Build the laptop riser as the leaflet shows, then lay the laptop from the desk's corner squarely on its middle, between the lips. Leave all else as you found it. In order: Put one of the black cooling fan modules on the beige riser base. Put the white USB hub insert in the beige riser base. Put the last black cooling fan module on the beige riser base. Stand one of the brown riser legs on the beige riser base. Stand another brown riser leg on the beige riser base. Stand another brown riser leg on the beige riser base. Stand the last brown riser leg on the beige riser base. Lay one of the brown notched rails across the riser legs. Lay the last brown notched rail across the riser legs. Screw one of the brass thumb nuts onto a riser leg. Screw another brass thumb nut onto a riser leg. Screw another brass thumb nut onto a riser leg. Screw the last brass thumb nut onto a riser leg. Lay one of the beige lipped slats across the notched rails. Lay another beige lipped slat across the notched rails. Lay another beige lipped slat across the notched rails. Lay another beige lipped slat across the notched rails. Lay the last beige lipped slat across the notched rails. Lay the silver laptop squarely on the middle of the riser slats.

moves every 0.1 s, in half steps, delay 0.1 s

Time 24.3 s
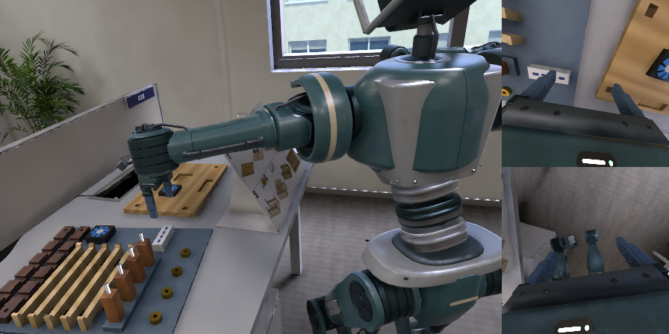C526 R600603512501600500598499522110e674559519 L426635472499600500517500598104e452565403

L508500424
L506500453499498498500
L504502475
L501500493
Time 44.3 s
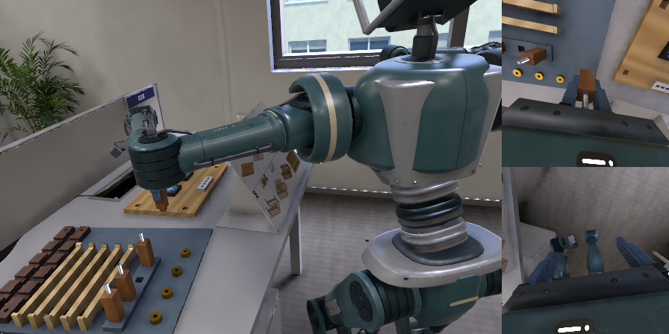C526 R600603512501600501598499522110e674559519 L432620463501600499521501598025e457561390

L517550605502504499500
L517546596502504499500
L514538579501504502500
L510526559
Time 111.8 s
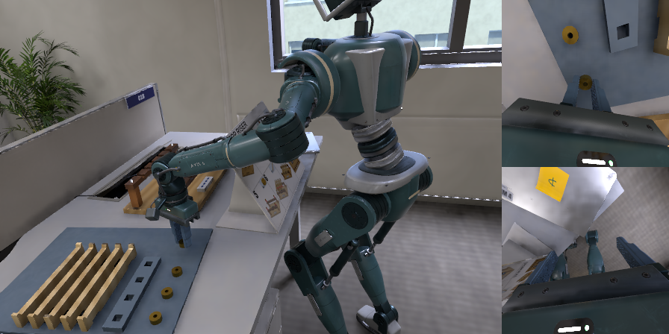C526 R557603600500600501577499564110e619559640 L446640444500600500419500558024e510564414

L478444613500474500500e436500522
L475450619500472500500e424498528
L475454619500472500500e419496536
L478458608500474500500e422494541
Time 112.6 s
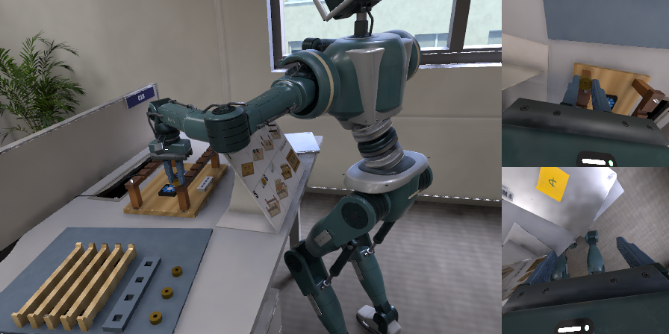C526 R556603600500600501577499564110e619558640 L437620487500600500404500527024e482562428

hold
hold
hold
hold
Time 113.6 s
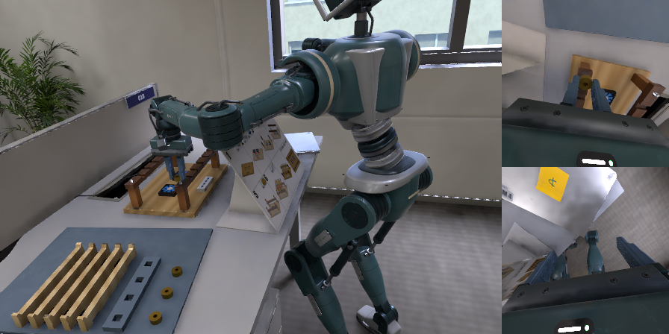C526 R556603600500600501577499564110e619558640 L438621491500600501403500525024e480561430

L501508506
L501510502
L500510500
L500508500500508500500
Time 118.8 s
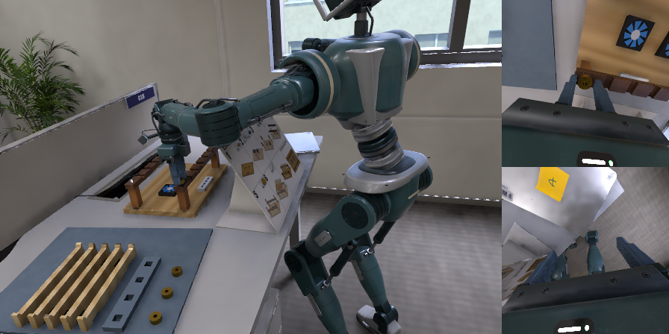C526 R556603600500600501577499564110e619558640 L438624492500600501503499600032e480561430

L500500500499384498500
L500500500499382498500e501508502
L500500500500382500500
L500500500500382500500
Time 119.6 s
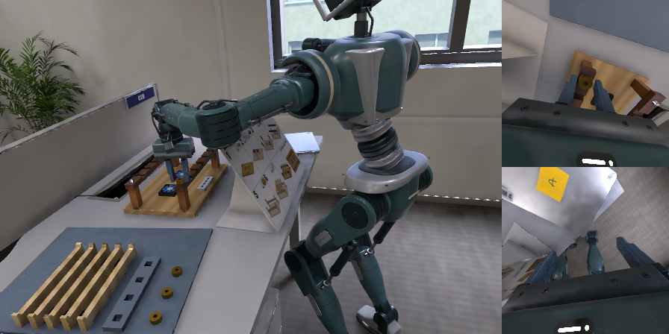C526 R556603600500600501577499564110e619558640 L438624492500600501400500508032e480561430

L500500500499594503500
L500502500499616503500e501504502
L498502501500618500500
L498502501500618500500
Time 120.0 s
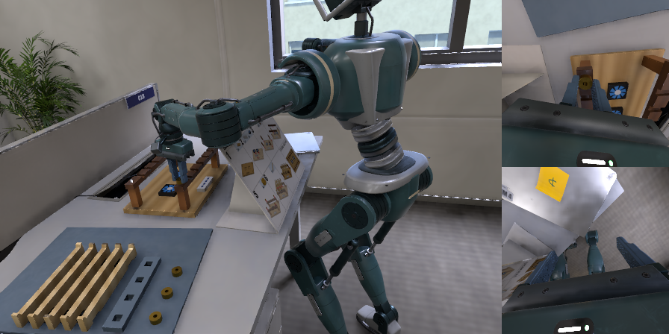C526 R557603600500600501577499564110e619558640 L438624492500600501429499570025e480561430

L501502502501620502500
L501500502501620502500e503504498
L500500500501618502500
L500502500501618502500
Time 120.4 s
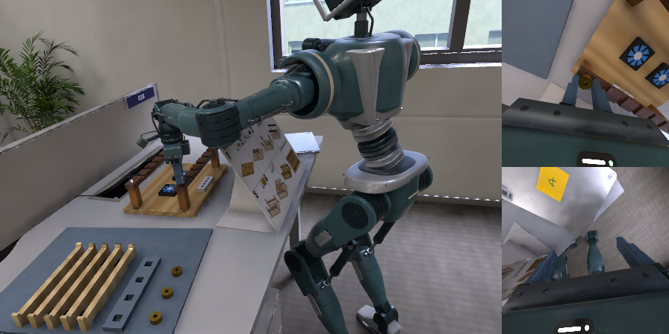C526 R557603600500600501577499564110e619559640 L438624492500600501511499599025e480561430

L501500502500618500500
L501500502500618500500
L500502500500620500500e503504501
L500502500500620500500
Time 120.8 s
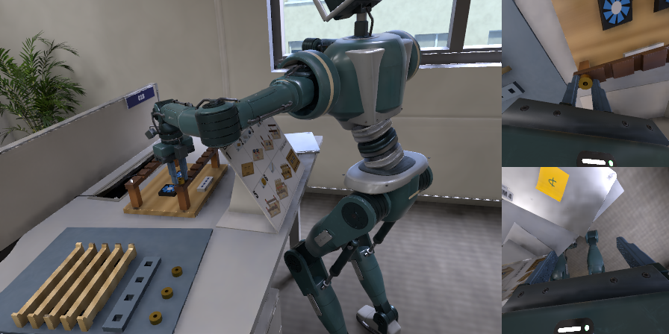C526 R556603600500600501577499564110e619558640 L438624492500600501584500554025e480561430

L500502500500618500500
L500502500501618502500
L500502500501618502500e503502498
L500502500499618503500
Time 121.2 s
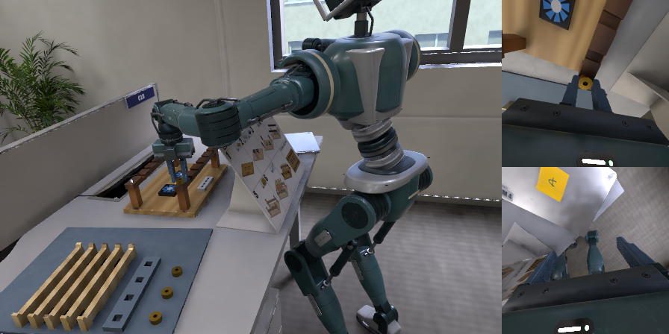C526 R557603600500600501577499564110e619558640 L438624492500600501598500478025e480560430

L500502500499620503500
L498502501501620502500
L498502501501618502500e501502502
L498502501501618502500
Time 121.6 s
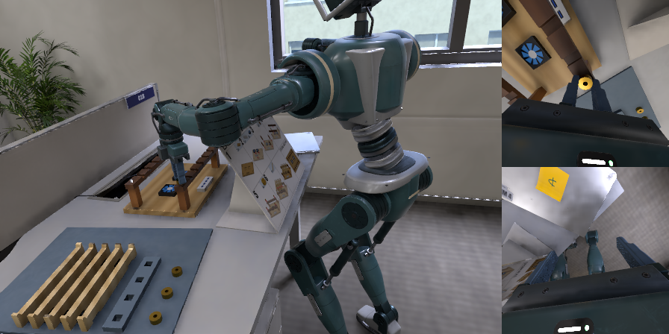C526 R557603600500600501577499564110e619558640 L438624492500600501533501406025e480560430

L501500502501618502500
L501500502500618500500e501504502
L500500500500612500500
L500500500500570500500
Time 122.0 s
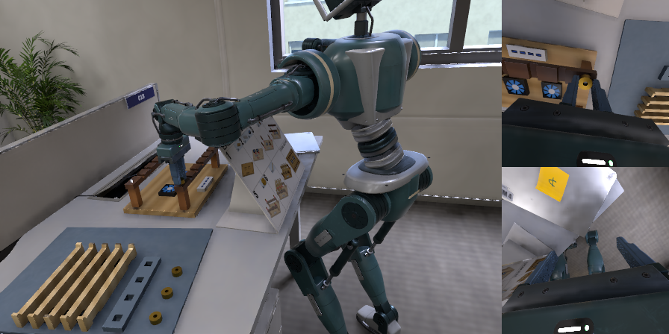C526 R556603600500600501577499564110e619558640 L438624492500600501457500410025e480560430

hold
hold
hold
L500500500502452499510
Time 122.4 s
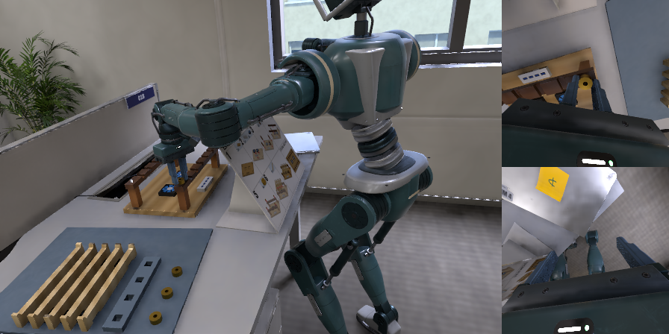C526 R556603600500600501577499564110e619558640 L438624492500600501432500427025e480560430

L500500500502402499508
L500502500500382500500
L500502500499382498500e501506502
L500500500500382500500
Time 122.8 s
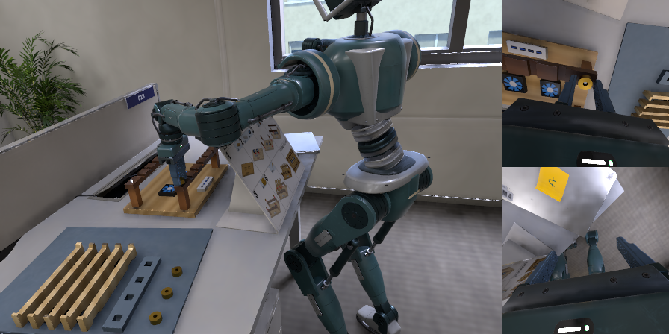C526 R557603600500600501577499564110e619558640 L438624492500600501484501401033e480560430

L500498500500382500500
L500500500501382497500
L500500500501382497500
L500500500500382500500e501502502
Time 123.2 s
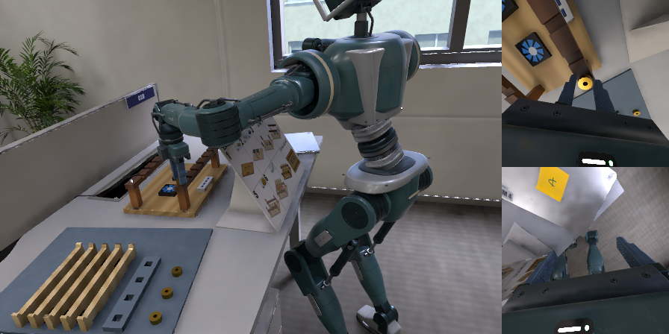C526 R557603600500600501577499564110e619558640 L438624492500600501575501434033e480560430

L500500500500382500500
L500500500501380497500
L500500500501380497500e501506502
L500500500500382500500
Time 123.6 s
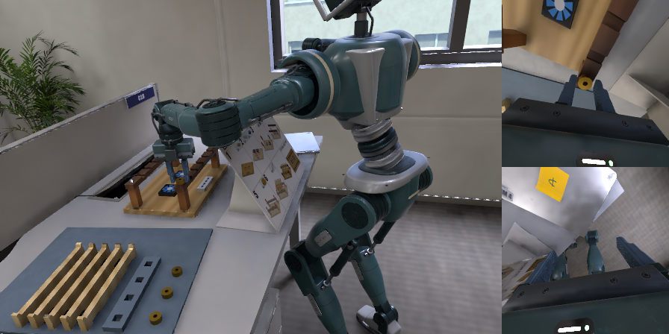C526 R556603600500600501577499564110e619558640 L438624492500600501598499518033e480561430

L500500500500382500500
L500500500499382498500
L501500502501382497500
L500500500502382499500e503506501
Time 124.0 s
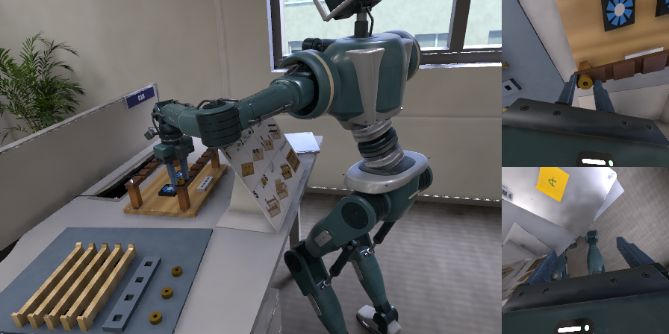C526 R557603600500600501577499564110e619558640 L438624492500600501548499588033e480560430

L500500500500382500500
L500500500499382498500
L500500500501382497500
L500500500502382499500e503502498
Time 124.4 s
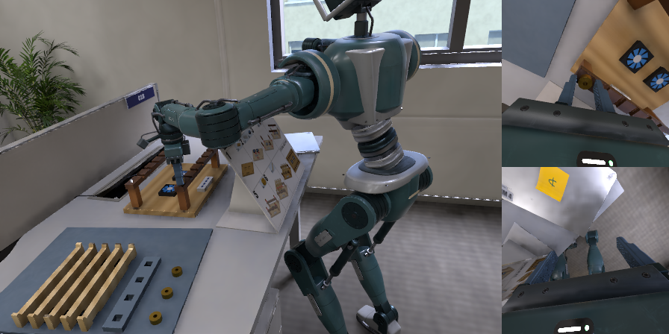C526 R556603600500600501577499564110e619558640 L438624492500600501461500592033e480561430

L500500500500382500500
L500500500500382500500
L500500500500390500500e501504502
L500500500500430500500
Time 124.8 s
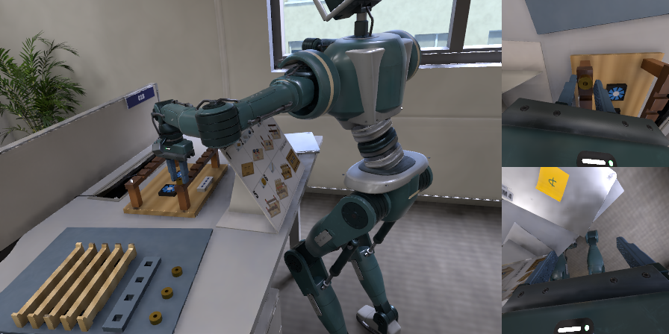C526 R556603600500600501577499564110e619558640 L438624492500600501407500538033e480561430

L500500500500484500484
L500500500500546500500
L500500500500594500500
L500500500500616500500
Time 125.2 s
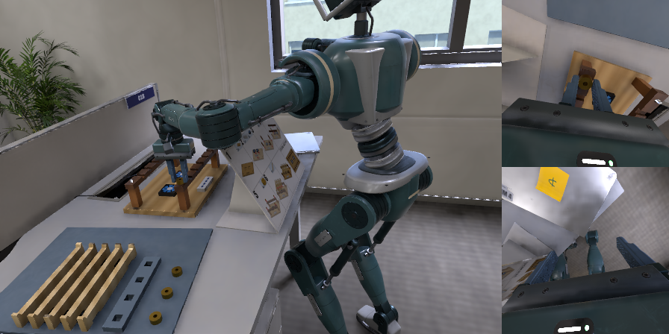C526 R556603600500600501577499564110e619558640 L438624492500600501406500533025e480561430

L500500500500620500500e502502499
L500500500500618500500
L500500500501618502500
L501500502501618502500
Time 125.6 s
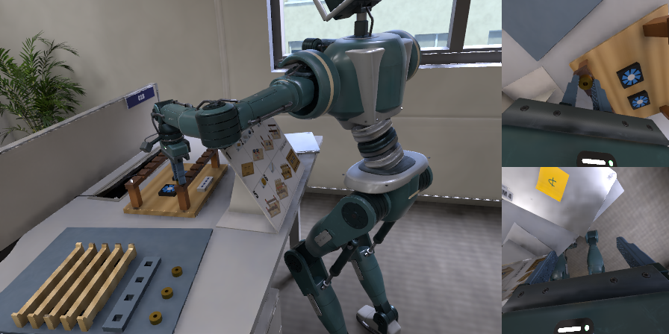C526 R557603600500600501577499564110e619558640 L438624492500600501456499590025e480561430

L499500503501618502500e501504502
L499500503501620502500
L500500500501620502500
L500500500501618502500
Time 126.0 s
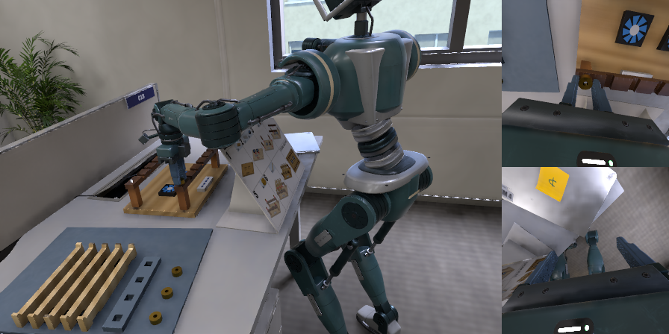C526 R556603600500600501577499564110e619558640 L438624492500600501543499590025e480561430

L500500500500618500500e501506502
L500500500500618500500
L501500502501618502500
L501500502501620502500
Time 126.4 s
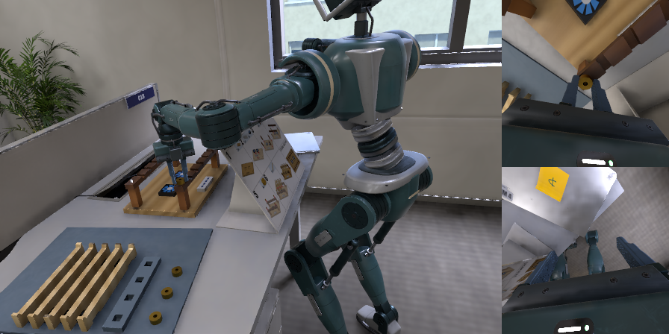C526 R556603600500600501577499564110e619558640 L438624492500600501599499512025e480561430

L500500500499620503500
L500500500499618503500
L498500501501618502500e501502502
L498500501501618502500
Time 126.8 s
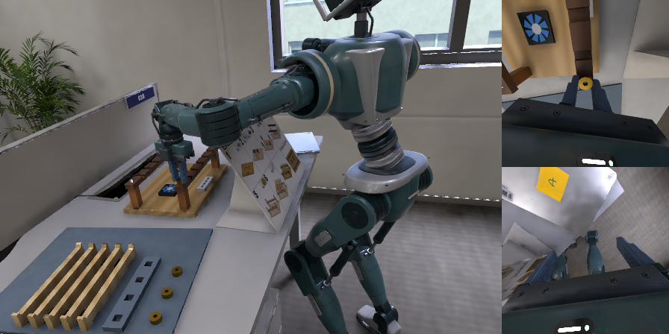C526 R557603600500600501577499564110e619558640 L438624492500600501571500429025e480560430

L498500501501618502500
L498500501501620502500e501504502
L498500501501620502500
L501500502501618502500
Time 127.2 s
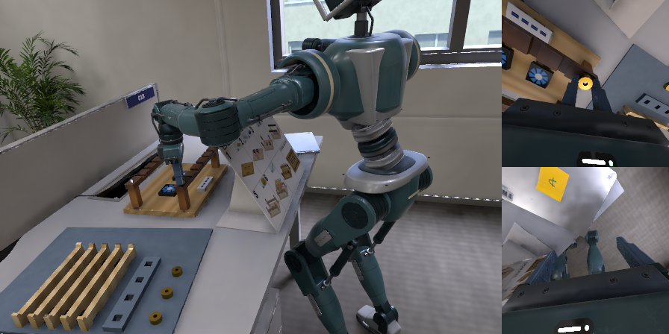C526 R557603600500600501577499564110e619558640 L438624492500600500488500401025e479561430

L501500502501610502500
L500500500503568501500
L500500500502524499500
hold
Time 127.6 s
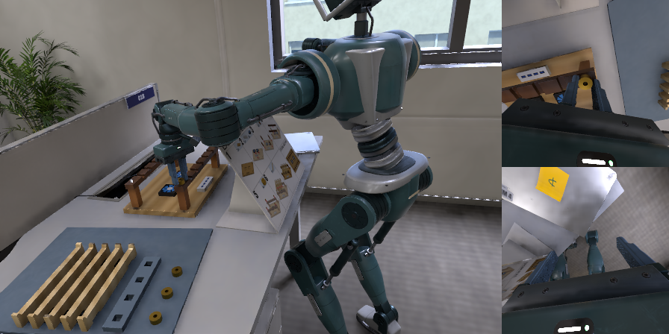C526 R556603600500600501577499564110e619558640 L438624492500600501432501427025e480560430

hold
L501500502500454500510
L501500502500408500507e503506501
L500500500502392499500
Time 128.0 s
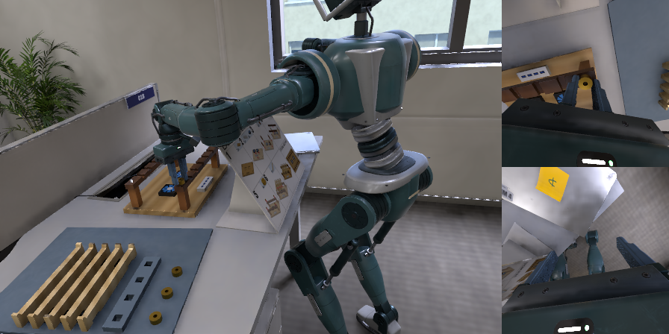C526 R557603600500600501577499564110e619558640 L438624492500600501450500413032e479560430

L499500498502390499500
L501502497499390498500
L500500500499392498500
L501500502502392499500e503506501
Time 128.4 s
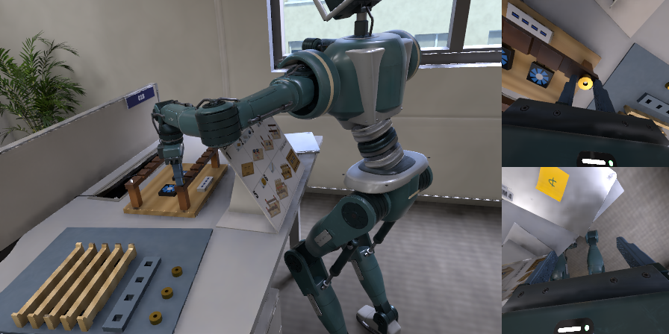C526 R557603600500600501577499564110e619558640 L438624492500600501520501402032e480560430

L500500500502390499500
L500500500499390498500
L500500500499390498500
L500500500500390500500
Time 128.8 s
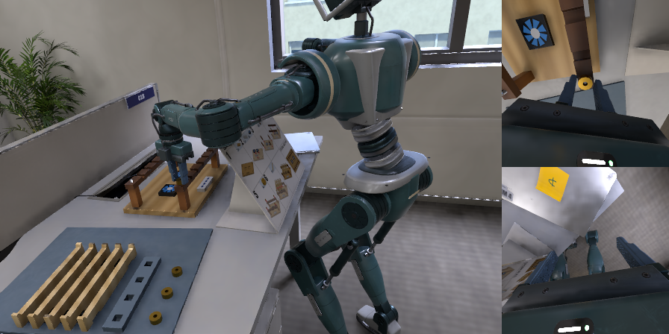C526 R557603600500600501577499564110e619558640 L438625492500600501586500449032e480560430

L502500499500390500500e503506501
L500500500502392499500
L498500501502392499500
L500500500499390498500
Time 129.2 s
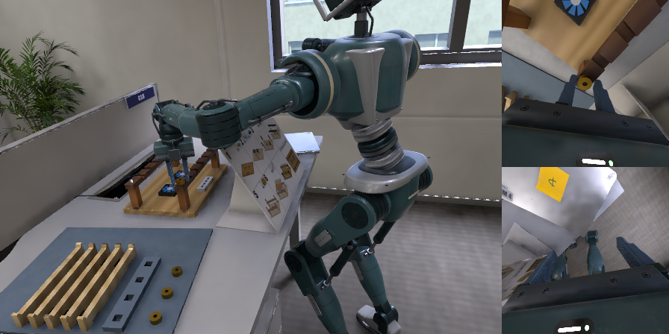C526 R556603600500600501577499564110e619558640 L438624492500600501592500539032e480561430

L500500500499390498500
L500500500502390499500e503506501
L500500500502390499500
L500500500500392500500
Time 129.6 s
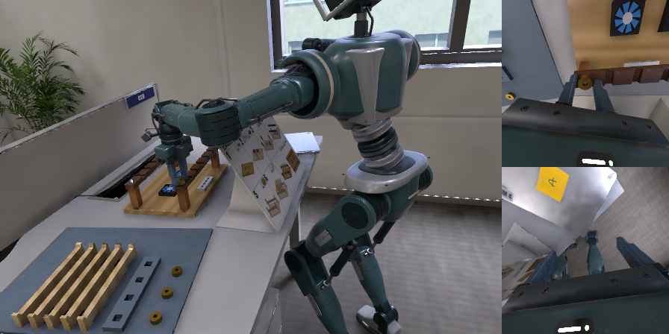C526 R556603600500600501577499564110e619558640 L438625492500600501543499590032e480561430

L500500500499392498500
L500500500501390497500
L500500500502390499500e503504498
L500500500500390500500
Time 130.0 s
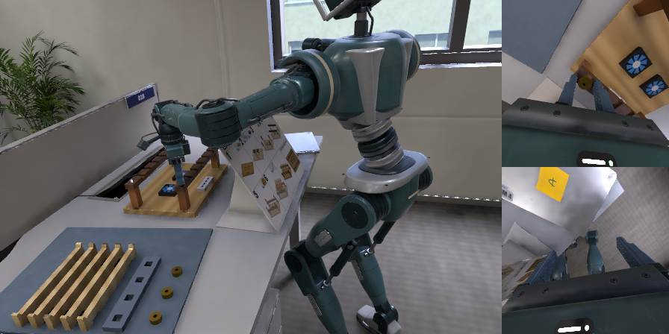C526 R556603600500600501577499564110e619558640 L438625492500600501453499588032e480561430

L500500500500392500500
L500500500500392500500
L500500500502398499500e501504502
L500500500502436499500
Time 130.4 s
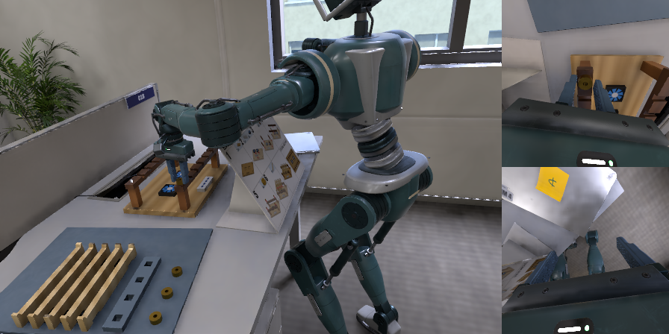C526 R557603600500600501577499564110e619558640 L438624492500600501403499526032e480561430

L500500500500486500484
L500500500498546501500
L500500500498594501500
L500500500500616500500e501506502
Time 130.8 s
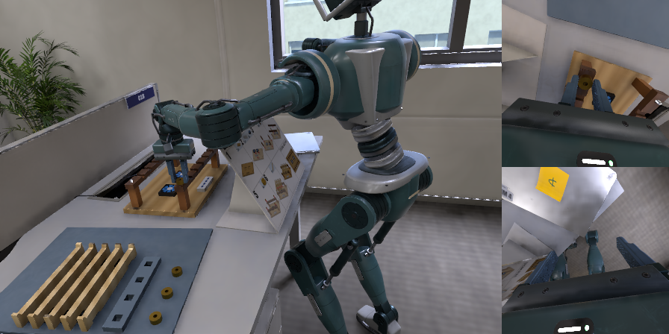C526 R556603600500600501577499564110e619558640 L438625492500600501403499523025e480561430

L500500500500618500500
L500500500500618500500
L500500500501618502492
L500500500501620502500
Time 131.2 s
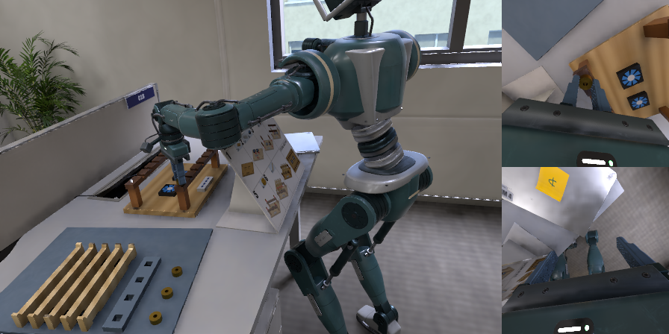C526 R557603600500600501577499564110e619558640 L438625492500600501466499594023e480561430

L500500500499620503500
L499500503499618503500e501504502
L499500503501618502500
L498500501500618500500
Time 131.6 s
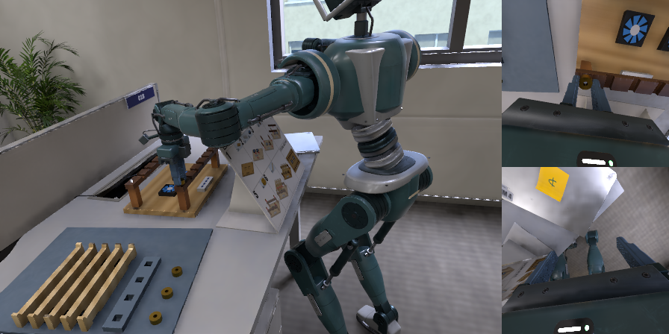C526 R556603600500600501577499564110e619558640 L438625492500600501552499585023e480561430

L500500500500618500500
L500500500501620502500e503506501
L500500500501620502500
L500500500501618502500
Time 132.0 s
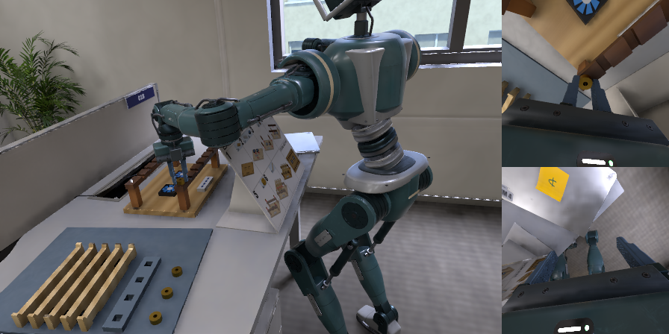C526 R557603600500600501577499564110e619558640 L438625492500600501599499512023e480561430

L500500500501618502500
L500500500501618502500
L498500501501618502500
L499500503501620502500e501504502
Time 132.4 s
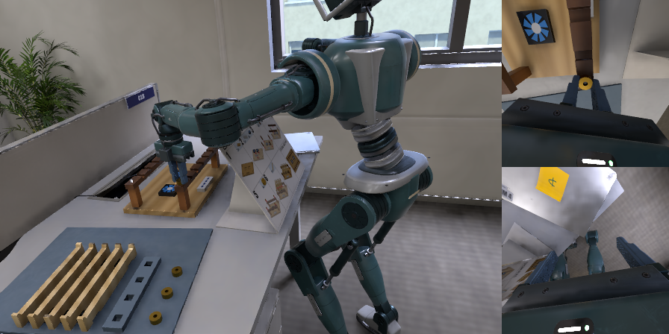C526 R557603600500600501577499564110e619558640 L438625492501600501571500430023e479560430

L499500503501620502500
L498500501501618502500
L500500500501618502500
L500500500503618501500e507504496
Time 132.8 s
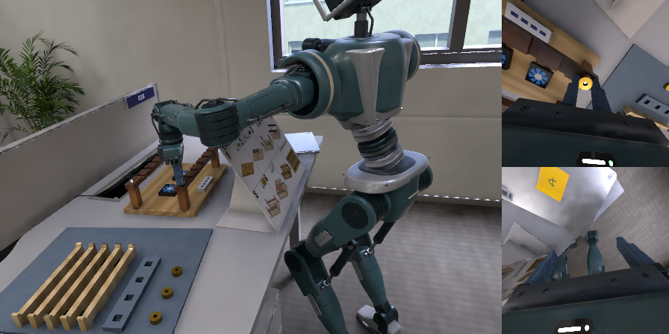C526 R557603600500600501577499564110e619558640 L438625492501600500489500401023e479560431

L500500500503610501500
L501500502501570502500
L501500502
hold
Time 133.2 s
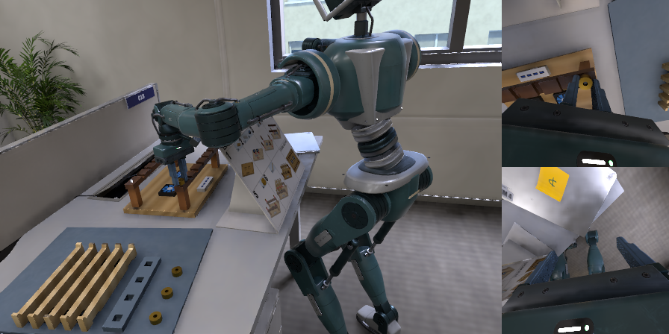C526 R556603600500600501577499564110e619558640 L438625492500600500432500427023e479560430

L500500500502500499500
hold
hold
L501500502500450500510
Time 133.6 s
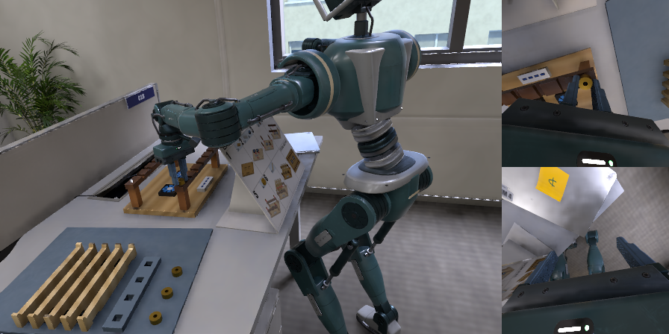C526 R556603600500600501577499564110e619558640 L438625492500600501432501427023e480560430

L501500502502400499509
L500500500502384499500
L499500498500382500500e503506501
L500500500499380498500
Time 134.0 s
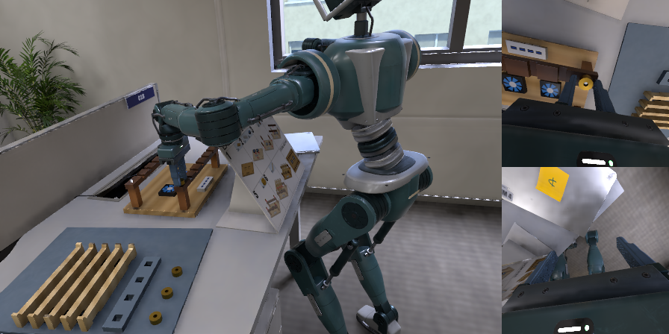C526 R557603600500600501577499564110e619558640 L438625492500600501495501400032e480560430

L500500500501382497500
L500500500502382499500
L500500500500382500500e501504502
L500500500499382498500
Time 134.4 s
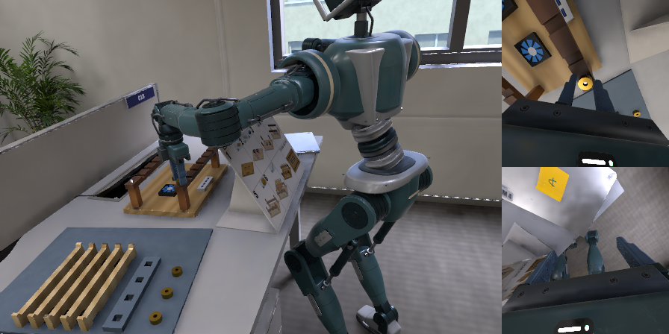C526 R557603600500600501577499564110e619558640 L438625492500600501575501434032e480561430

L500500500499382498500
L500500500500382500500
L500500500502380499500e501502502
L500500500502380499500
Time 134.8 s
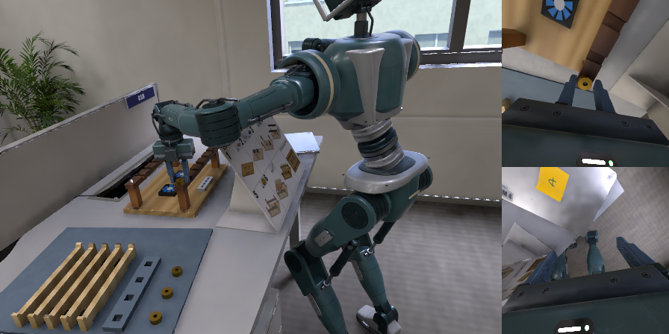C526 R557603600500600501577499564110e619558640 L438625492500600501598500517032e480561430

L500500500499382498500
L500500500499382498500e499504503
L500500500502382499500
L500500500502382499500
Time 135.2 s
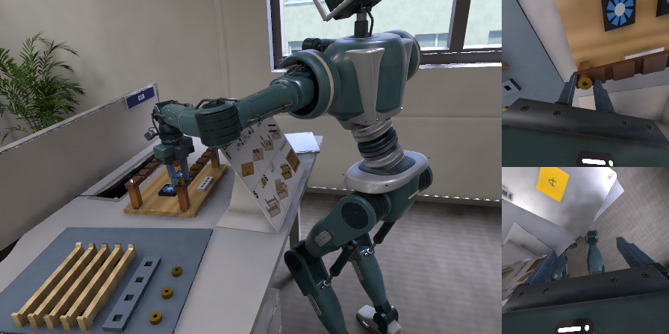C526 R556603600500600501577499564110e619558640 L438625492500600501547499588032e480561430

L500502500499382498500
L500500500499382498500e501506502
L500500500500380500500
L500500500500380500500
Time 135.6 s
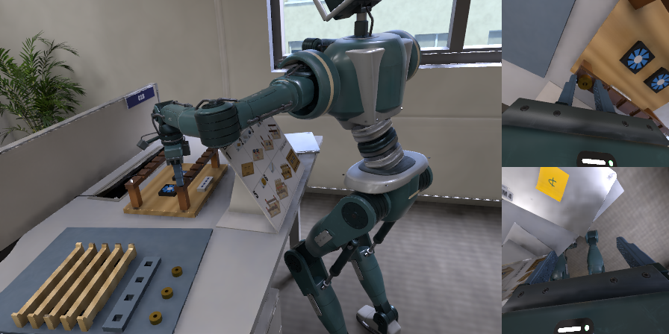C526 R556603600500600501577499564110e619558640 L438625492500600501472500596032e479561430

L500500500502382499500
L500500500502382499500
L500500500500390500500e501506502
L500500500500432500500
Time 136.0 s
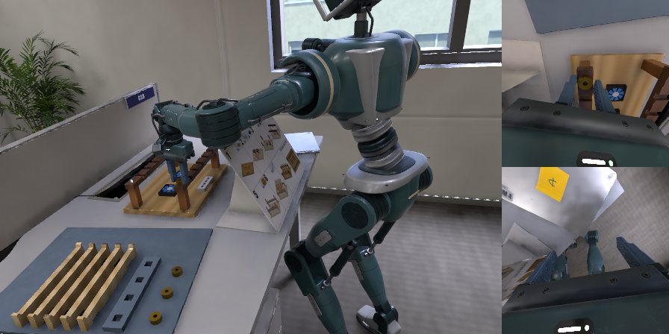C526 R557603600500600501577499564110e619558640 L438625492500600501404500527032e480561430

L500500500500484500484
L500500500500544500500
L500500500500590500500
L500500500500608500500
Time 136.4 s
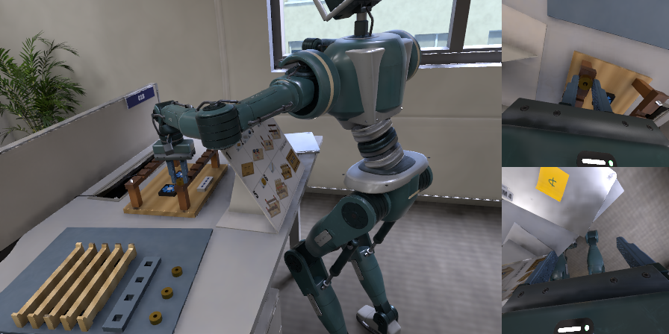C526 R556603600500600501577499564110e619558640 L438625492500600501405500531025e480561430

L500500500501612502500
L500500500501614502500e501504502
L498500501499614503500
L498500501501612502500
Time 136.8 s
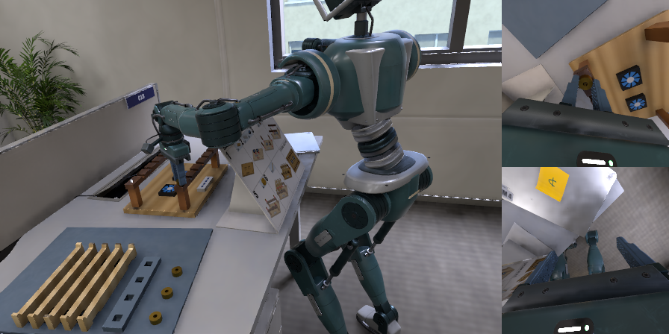C526 R557603600500600501577499564110e619558640 L438625492500600501461499592025e480561430

L501500502501612502500
L501500502501612502500
L501500502500612500500e501506502
L501500502500612500500
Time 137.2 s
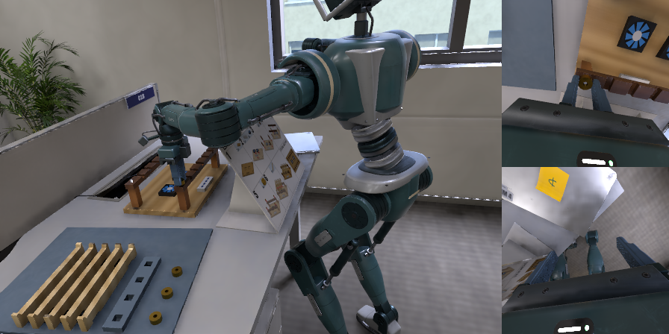C526 R556603600500600501577499564110e619558640 L438625492500600501543499590025e480561430

L500500500500614500500
L500500500500614500500
L500500500501612502500
L500500500501612502500
